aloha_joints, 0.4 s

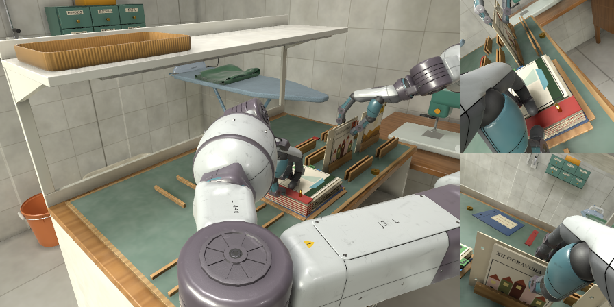R joints 143 42 -96 134 52 -63 88, 624 54 136, 18 27 -95, 90 34 27, 20, tips 22 48 153, 30 90 155, 5 88 155. L joints 115 92 -74 125 118 -67 -37, 516 360 48, -8 -2 -100, -38 93 1, 9, tips 24 -36 134, 27 -76 135, 9 -55 81. Torso joints 284. Base. Camera -109 792 519, 83 -36 -43, -41 -91 -2
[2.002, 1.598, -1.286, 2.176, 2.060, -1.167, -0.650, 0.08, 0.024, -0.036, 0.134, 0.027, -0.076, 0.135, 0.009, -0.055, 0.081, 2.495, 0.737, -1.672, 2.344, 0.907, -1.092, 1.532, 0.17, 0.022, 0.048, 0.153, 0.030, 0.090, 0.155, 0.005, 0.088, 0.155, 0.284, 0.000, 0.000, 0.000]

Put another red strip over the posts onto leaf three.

[2.001, 1.599, -1.286, 2.177, 2.059, -1.166, -0.651, 0.00, 0.025, -0.039, 0.132, 0.027, -0.073, 0.134, 0.009, -0.055, 0.081, 2.495, 0.738, -1.672, 2.344, 0.907, -1.092, 1.532, 0.00, 0.027, 0.070, 0.144, 0.029, 0.083, 0.155, 0.005, 0.083, 0.155, 0.283, 0.000, 0.000, 0.000]
